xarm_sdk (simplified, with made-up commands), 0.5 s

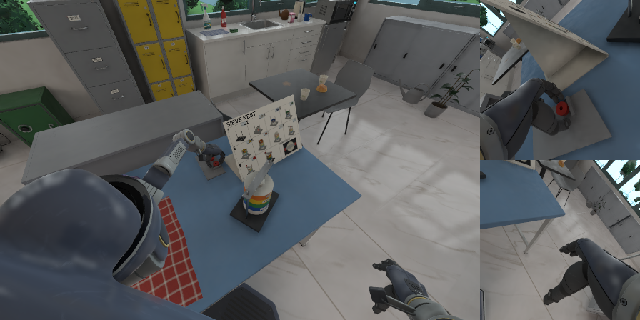R 353 -266 902, 0 1 -100, 100 0 0, 96, tips 15 -12 123, 21 102 125, 4 107 125, -12 107 122, -28 105 102. L 551 445 824, 0 0 -100, -89 46 0, 42, tips 15 -19 124, 23 -75 125, 6 -76 125, -10 -41 66, -21 -39 59. Base. Head 30 48. Camera 101 41 1511, 58 33 -75, 50 -87 0
right.set_servo_cartesian([352.6, -266.1, 902.1, 180.0, -0.3, 90.2])
right.set_gripper_position(850)
right.move_thumb(15.1, -11.9, 123.1)
right.move_index(20.6, 101.6, 125.5)
right.move_middle(4.2, 106.7, 124.8)
right.move_ring(-12.4, 107.0, 121.7)
right.move_little(-28.2, 104.8, 101.9)
left.set_servo_cartesian([550.9, 445.0, 824.1, 179.9, 0.0, -117.7])
left.set_gripper_position(369)
left.move_thumb(15.1, -18.7, 124.2)
left.move_index(23.4, -75.1, 125.0)
left.move_middle(6.5, -75.6, 125.0)
left.move_ring(-9.8, -40.6, 65.9)
left.move_little(-20.9, -38.9, 59.5)
base.move(0.0, 0.0, 0.0)
head.move(29.9, 48.1)

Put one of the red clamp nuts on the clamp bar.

right.set_servo_cartesian([352.5, -266.2, 902.2, 180.0, -0.4, 90.2])
right.move_thumb(15.0, -12.0, 123.4)
right.move_index(20.9, 105.7, 123.4)
right.move_middle(4.1, 106.7, 124.9)
right.move_ring(-12.5, 107.2, 122.1)
right.move_little(-28.2, 104.9, 101.2)
left.set_servo_cartesian([550.9, 445.4, 822.0, 179.9, -0.1, -117.7])
left.set_gripper_position(306)
left.move_thumb(15.0, -23.3, 123.7)
left.move_index(23.4, -73.6, 125.0)
left.move_middle(6.5, -73.7, 124.6)
left.move_ring(-9.8, -40.4, 65.1)
left.move_little(-20.7, -38.9, 58.5)
base.move(0.0, -0.2, 0.0)
